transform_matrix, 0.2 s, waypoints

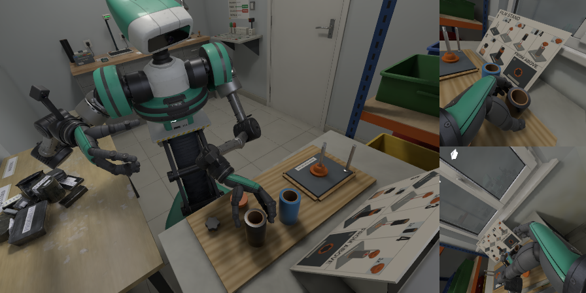R 470 -148 344, 17 98 -12, 95 -19 -24, 96, tips 15 -12 123, 21 106 124, 4 106 125, -13 107 122, -28 104 102. L 616 69 89, 76 -23 -60, -30 -95 -1, 73, tips 15 -3 124, 21 -90 125, 4 -91 125, -12 -91 121, -27 -93 108. Camera 909 -77 591, -77 22 -60, 36 92 -13
right matrix: 0.258 0.952 0.168 0.470 0.070 -0.192 0.979 -0.148 0.964 -0.240 -0.116 0.344; gripper: 0.096; thumb: 0.015 -0.012 0.123; index: 0.021 0.106 0.124; middle: 0.004 0.106 0.125; ring: -0.013 0.107 0.122; little: -0.028 0.104 0.102
left matrix: 0.572 -0.299 0.764 0.616 -0.186 -0.954 -0.235 0.069 0.799 -0.008 -0.601 0.089; gripper: 0.073; thumb: 0.015 -0.003 0.124; index: 0.021 -0.090 0.125; middle: 0.004 -0.091 0.125; ring: -0.012 -0.091 0.121; little: -0.027 -0.093 0.108

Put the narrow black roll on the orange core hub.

right matrix: 0.257 0.952 0.167 0.470 0.070 -0.191 0.979 -0.148 0.964 -0.240 -0.116 0.343
left matrix: 0.579 -0.294 0.760 0.617 -0.182 -0.956 -0.231 0.069 0.795 -0.005 -0.607 0.088; middle: 0.004 -0.090 0.125; little: -0.028 -0.094 0.108
